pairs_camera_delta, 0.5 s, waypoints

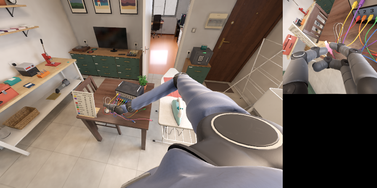R -333 125 1016, -61 -3 80, 73 37 57, 0, tips 0 -17 167, 15 7 175, -15 -25 119. Base. Camera 1737, 0 -72 -69

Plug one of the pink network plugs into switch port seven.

position x=+35 y=-1 z=+1 rotation rx=-1.3 ry=+8.7 rz=+12.9 thumb thumb_x=+0 thumb_y=+9 thumb_z=+0 index index_x=+0 index_y=-13 index_z=-7 middle middle_x=+0 middle_y=+0 middle_z=+0 | base forward=+0 left=+0 turn_left=+0.0
